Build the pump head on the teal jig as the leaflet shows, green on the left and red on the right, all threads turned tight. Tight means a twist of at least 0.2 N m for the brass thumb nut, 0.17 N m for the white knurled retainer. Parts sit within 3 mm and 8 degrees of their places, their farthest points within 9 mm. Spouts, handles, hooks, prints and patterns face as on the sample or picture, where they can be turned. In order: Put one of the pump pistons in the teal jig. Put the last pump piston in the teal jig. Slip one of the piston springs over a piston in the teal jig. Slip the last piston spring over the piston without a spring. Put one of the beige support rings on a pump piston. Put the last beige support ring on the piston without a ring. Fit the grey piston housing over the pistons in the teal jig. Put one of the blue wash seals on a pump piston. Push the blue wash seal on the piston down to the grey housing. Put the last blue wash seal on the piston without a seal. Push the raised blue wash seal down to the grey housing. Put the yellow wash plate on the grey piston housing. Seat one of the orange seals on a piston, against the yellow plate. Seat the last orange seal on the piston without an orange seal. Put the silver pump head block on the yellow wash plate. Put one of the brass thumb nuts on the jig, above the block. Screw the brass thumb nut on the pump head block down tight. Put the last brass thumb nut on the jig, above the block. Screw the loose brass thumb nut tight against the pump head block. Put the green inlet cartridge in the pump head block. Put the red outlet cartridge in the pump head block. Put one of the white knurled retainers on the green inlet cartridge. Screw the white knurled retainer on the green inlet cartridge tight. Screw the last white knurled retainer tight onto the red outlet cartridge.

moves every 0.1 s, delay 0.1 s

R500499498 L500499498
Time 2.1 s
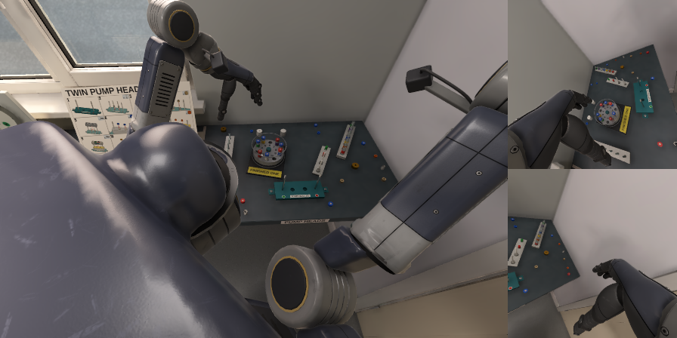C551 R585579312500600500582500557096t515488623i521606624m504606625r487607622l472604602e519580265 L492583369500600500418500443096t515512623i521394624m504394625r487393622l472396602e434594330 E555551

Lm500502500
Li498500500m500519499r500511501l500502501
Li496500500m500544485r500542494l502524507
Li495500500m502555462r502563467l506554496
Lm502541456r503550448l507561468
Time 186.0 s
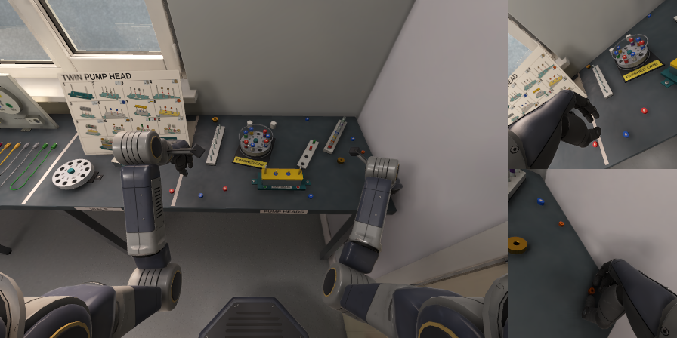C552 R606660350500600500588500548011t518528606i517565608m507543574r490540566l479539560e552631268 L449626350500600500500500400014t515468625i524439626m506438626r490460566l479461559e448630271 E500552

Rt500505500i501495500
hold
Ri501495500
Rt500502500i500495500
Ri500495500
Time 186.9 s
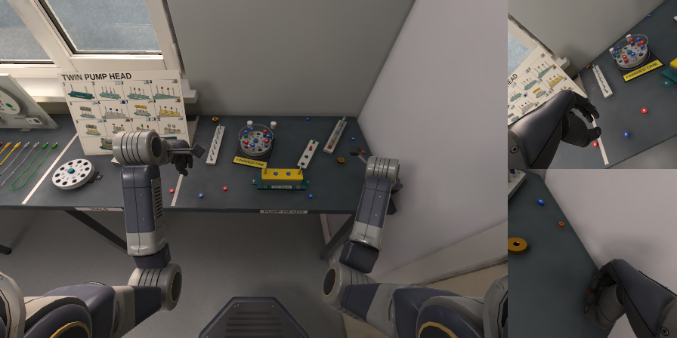C552 R606660350500600500587500548001t517533607i519556609m507543574r490540566l479539560e552631269 L449626350500600500500500400014t515468625i524439626m506438626r490460566l479461559e448630271 E500552

hold
R499495499t500504498m500500497r500500497l501500497
R499486499i500496498m500500497r500500497
R494476500501499500500m500500497r500500497l501501498
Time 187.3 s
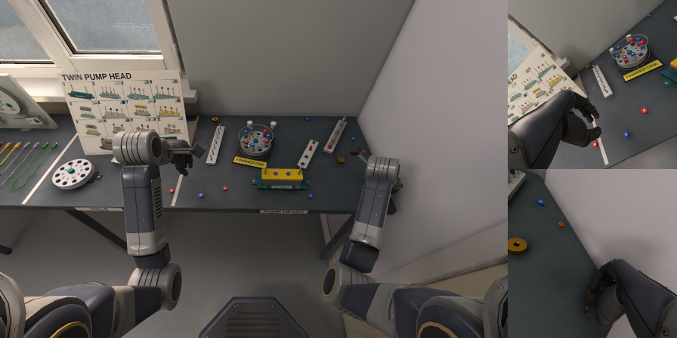C552 R606657350500600500587500548001t518534606i519556608m507543571r490540563l479539557e552631269 L449626350500600500500500400014t515468625i524439626m506438626r490460566l479461559e448630271 E500552

R487470500501498500500m500500497r500500497l500500498
R478472501500496500500 L499499499
R470479502499495500500m500500497r500501498l500501498
R462485503500494500500
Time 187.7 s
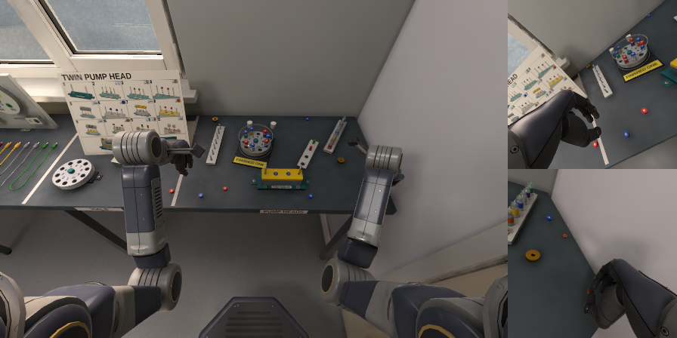C552 R597646351500600500585500553001t518534606i519556608m507544567r490541560l479540554e550630271 L449626350500600500500500400014t515468625i524439626m506438626r490460566l479461559e448630271 E500552

R455487504500492500500
R451488505500491500500
R449488505500491500500
R448488504500491500500
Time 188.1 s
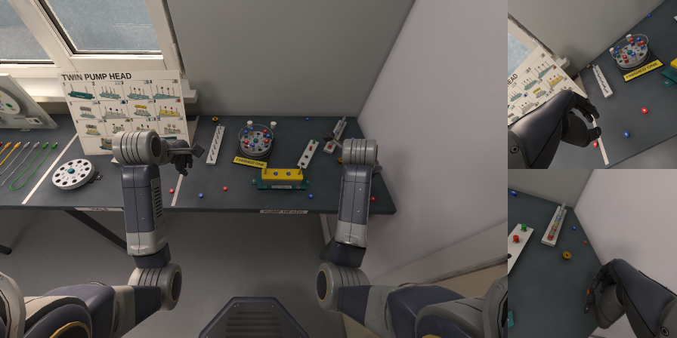C552 R576641354501600500577499563001t518534606i519556608m507544566r490541559l479541553e547630269 L449626350500600500500500400014t515468625i524439626m506438626r490460566l479461559e448630271 E500552

R448487504500491500500
R449487505500491501500
R449487505500491501500
R448488505500491500500
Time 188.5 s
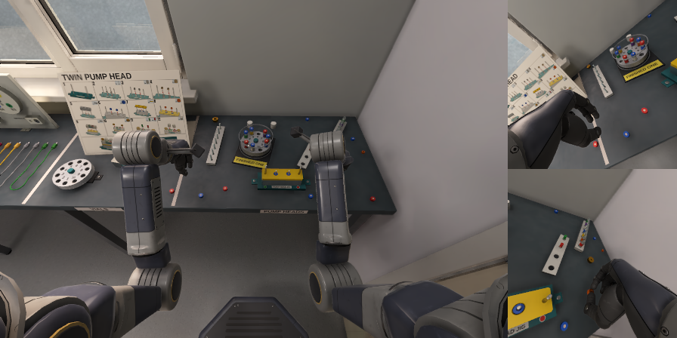C552 R553636356500600501568499573001t518534606i519556608m507544566r490541559l479541553e543629272 L449626350500600500500500400014t515468625i524439626m506438626r490460566l479461559e448630271 E500552

R448488504499491500500
R449488504499491501500
R449489505500490501500
R455499504500491500500
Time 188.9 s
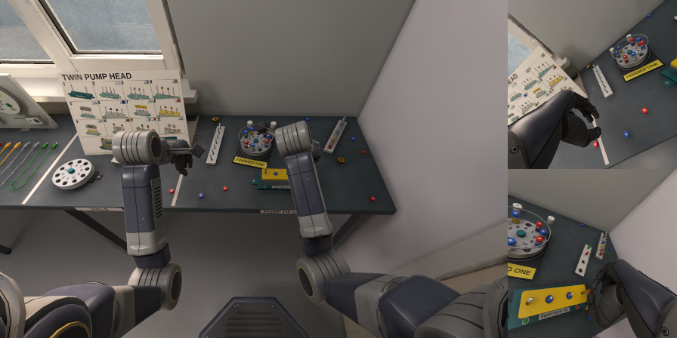C552 R531631358500600500557500582001t518534606i519556608m507544566r490541559l479541553e537626276 L449626350500600500500500400014t515468625i524439626m506438626r490460566l479461559e448630271 E500552

R466514503500494500500
R479522501501496501500
R492521500
R499513499
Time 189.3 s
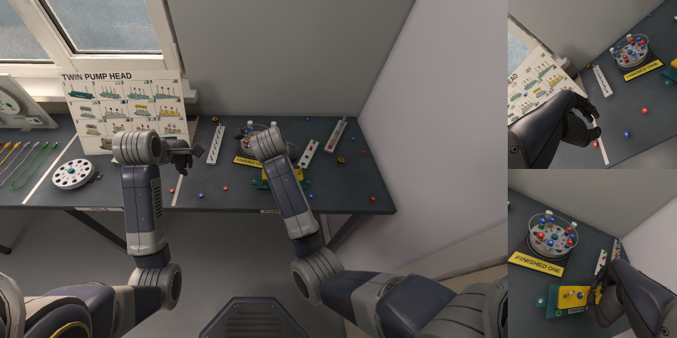C552 R520638359500600500552500586001t518534606i519556608m507544566r490541559l479541553e536626274 L449626350500600500500500400014t515468625i524439626m506438626r490460566l479461559e448630271 E500552

R501505499500500500500
hold
hold
hold
hold
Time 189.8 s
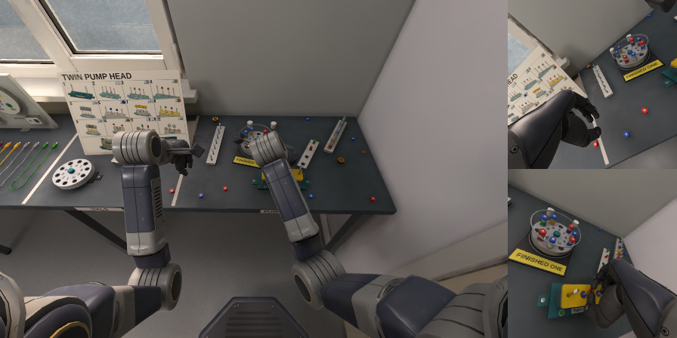C552 R520640360500600500552500586001t518534606i519556608m507544566r490541559l479541553e536627274 L449626350500600500500500400014t515468625i524439626m506438626r490460566l479461559e448630271 E500552

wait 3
R502503500
R503506501
R502507500
R501505499
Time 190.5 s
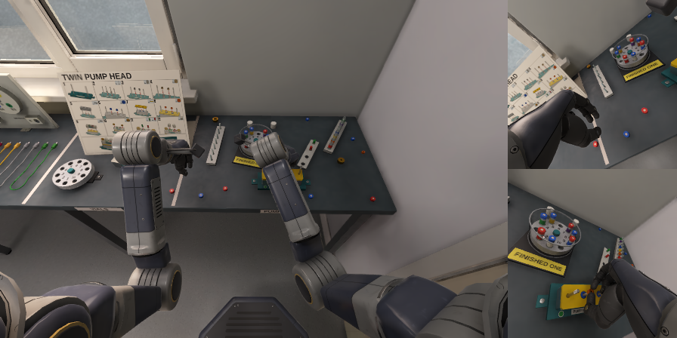C552 R521642360500600500552500586001t518534606i519556608m507544566r490541559l479541553e537627273 L449626350500600500500500400014t515468625i524439626m506438626r490460566l479461559e448630271 E500552

hold
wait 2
Rt501508496i501492496m500501500
R500500499t502513493i503487493
R500503499t502517490i503484489m500501499r499501499l500500499
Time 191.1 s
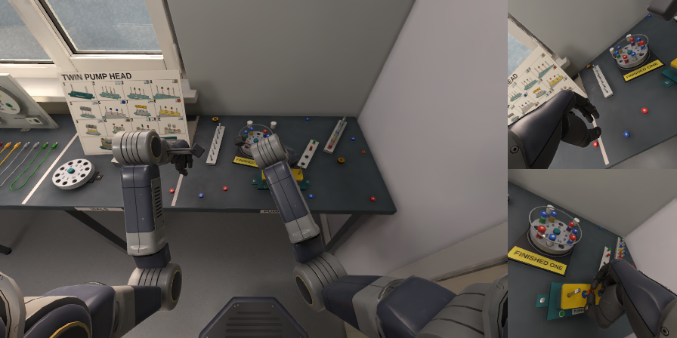C552 R521643360500600500552500586001t518534607i518556608m507544566r490541559l479541553e537627273 L449626350500600500500500400014t515468625i524439626m506438626r490460566l479461559e448630271 E500552

R501506499m500501498r499501498l500501498
R501508499t503518489i504483489
R501509499r500501498
R501510499m500500499l500500499
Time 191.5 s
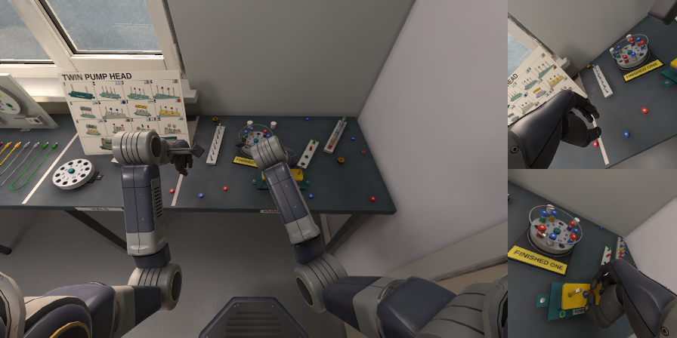C552 R521644360500600501552499586002t518534607i519556608m507545564r490542557l478542552e537628273 L449626350500600500500500400014t515468625i524439626m506438626r490460566l479461559e448630271 E500552

R501511499
hold
hold
hold
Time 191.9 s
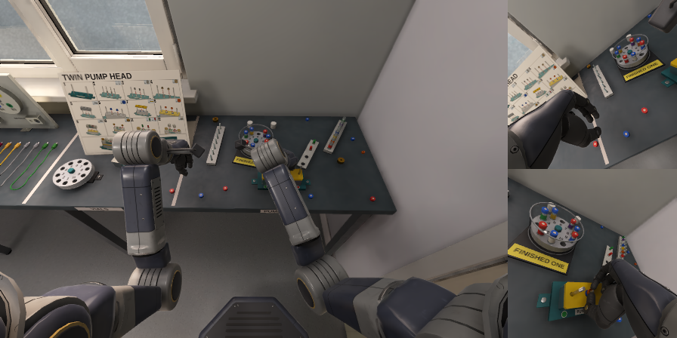C552 R521646360500600501552499586002t518534607i519556608m507545563r490543556l478542551e538628272 L449626350500600500500500400014t515468625i524439626m506438626r490460566l479461559e448630271 E500552

hold
hold
R501500499500500500500
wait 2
R500500499
R500499499
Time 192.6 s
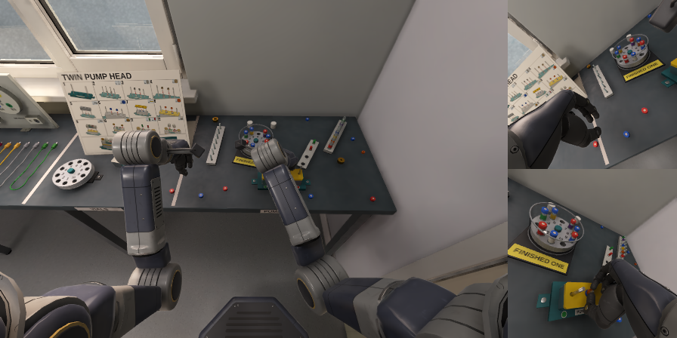C552 R521646360500600501552499586002t518534607i519556608m507545563r490543556l478542551e537628272 L449626350500600500500500400014t515468625i524439626m506438626r490460566l479461559e448630271 E500552

hold
hold
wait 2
Rt501510495i502491495
Rt500500499i500499500
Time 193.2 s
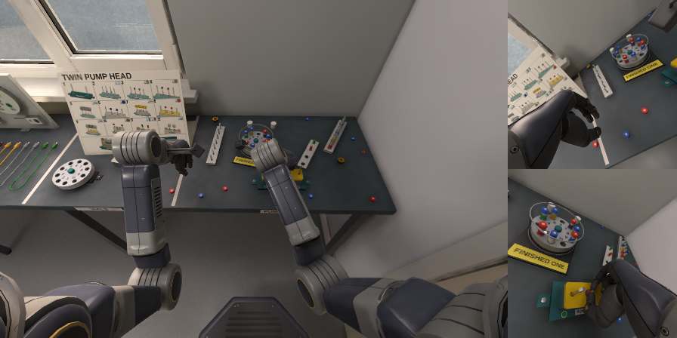C552 R521646360500600501552499586002t518534607i519555609m507545563r490543556l478542551e537628272 L449626350500600500500500400014t515468625i524439626m506438626r490460566l479461559e448630271 E500552

Rt500498500i500501500
Rt500497500i499503500
R501500499t500496500i499505500
Ri499508500m500499505r500499504l500499501
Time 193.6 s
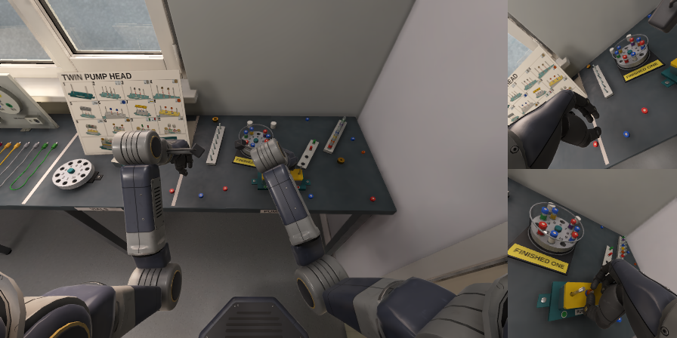C552 R521646360500600501552499586006t518531607i518558609m507545563r490543556l478542551e537628272 L449626350500600500500500400014t515468625i524439626m506438626r490460566l479461559e448630271 E500552

Rt500499499m500498507l501498505
Ri500503499m499498508r500497504l500499504
R500498498t500501500m499500506r500499505l500499503
R500495496499500500500r500499505l500500502
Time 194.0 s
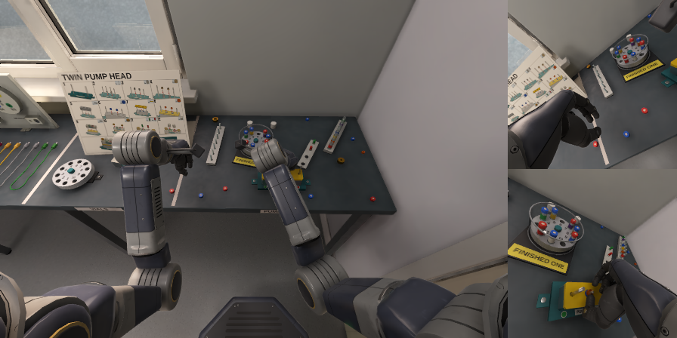C552 R521646360500600501552499586009t518530606i518564608m506543572r490540561l478540555e537628272 L449626350500600500500500400014t515468625i524439626m506438626r490460566l479461559e448630271 E500552

R500494496498500500500t500505500i501495500m500501503r500500505l501499504
hold
Ri500495500m500500501r500500501
Rt500502500i500496500
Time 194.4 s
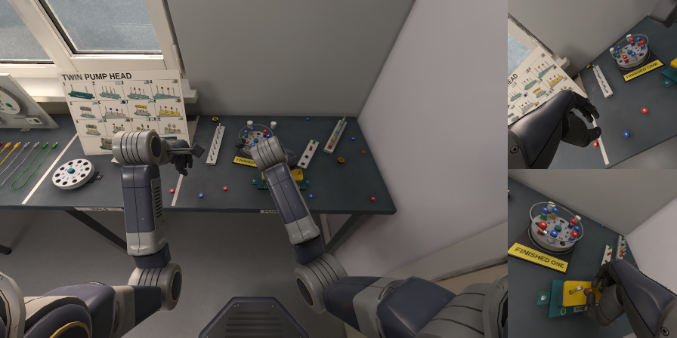C552 R521645359500600499552501586002t518534606i519559608m506544574r490540566l479539559e537628272 L449626350500600500500500400014t515468625i524439626m506438626r490460566l479461559e448630271 E500552

hold
Rt500502500
Rt500498500
Rt500501498i500496498m500500499r500500499
R501501499t500502500i500500499m500500501r500501500
R501504499t500502499i500498499m500500499r500500499
